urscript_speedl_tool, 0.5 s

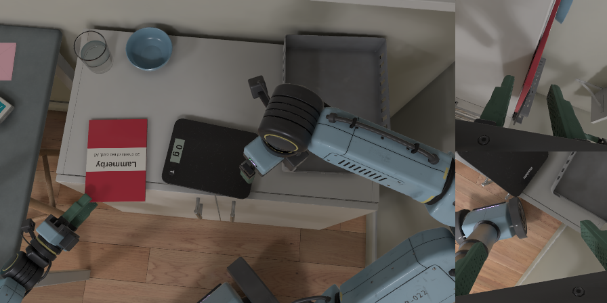R 79 753 177, 0 100 0, 78 0 63, 110. L -340 1074 135, 63 12 77, -1 -99 16, 40. Camera 1084, 0 97 24, 100 0 0

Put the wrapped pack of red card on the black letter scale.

speedl(in_tool([0.000, 0.000, 0.000, 0.00, 0.00, 0.00]), a=5) # right
rq_move(0) # right
speedl(in_tool([0.012, 0.006, 0.035, 0.00, 0.00, 0.00]), a=5) # left
rq_move(163) # left
